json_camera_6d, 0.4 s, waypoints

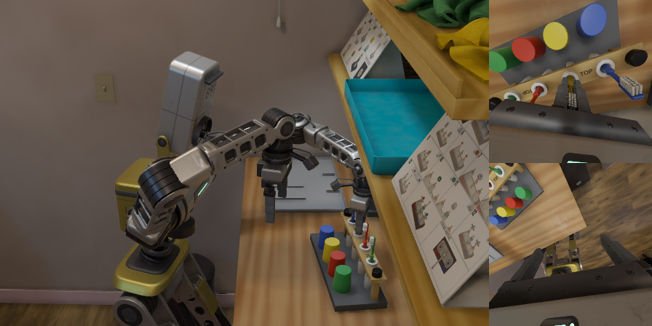R 76 99 1346, 1 89 46, -29 44 -85, 110. L 350 194 1712, 0 89 46, 46 -41 79, 11. Base. Camera 1932, -1 -89 -46
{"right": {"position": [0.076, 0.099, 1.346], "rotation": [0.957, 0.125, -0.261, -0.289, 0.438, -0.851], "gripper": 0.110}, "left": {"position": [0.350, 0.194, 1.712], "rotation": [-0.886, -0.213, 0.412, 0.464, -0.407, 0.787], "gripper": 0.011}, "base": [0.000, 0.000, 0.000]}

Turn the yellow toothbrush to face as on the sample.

{"right": {"position": [0.077, 0.099, 1.346], "rotation": [0.957, 0.125, -0.261, -0.289, 0.438, -0.851], "gripper": 0.110}, "left": {"position": [0.349, 0.195, 1.712], "rotation": [-0.998, 0.023, -0.051, -0.056, -0.460, 0.886], "gripper": 0.008}, "base": [0.000, 0.000, 0.000]}
